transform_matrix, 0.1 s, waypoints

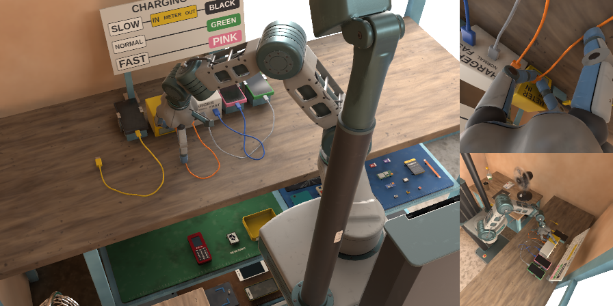R 576 254 52, 40 -2 -91, 11 99 3, 6, tips 0 -12 156, 108 0 149, 0 13 157, -103 0 153. Base. Camera -489 534 1123, 62 -26 -74, -38 -92 0
matrix: -0.908 0.107 0.404 0.576 0.110 0.994 -0.016 0.254 -0.403 0.030 -0.915 0.052; gripper: 0.006; thumb: 0.000 -0.012 0.156; index: 0.108 0.000 0.149; middle: 0.000 0.013 0.157; ring: -0.103 0.000 0.153
base: 0.000 0.000 0.000

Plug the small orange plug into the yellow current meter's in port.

matrix: -0.913 0.108 0.394 0.567 0.107 0.994 -0.023 0.254 -0.394 0.021 -0.919 0.052; gripper: 0.000; thumb: 0.000 -0.005 0.153; index: 0.102 0.000 0.153; middle: 0.000 0.001 0.151; ring: -0.098 0.000 0.156
base: 0.000 0.000 -0.001
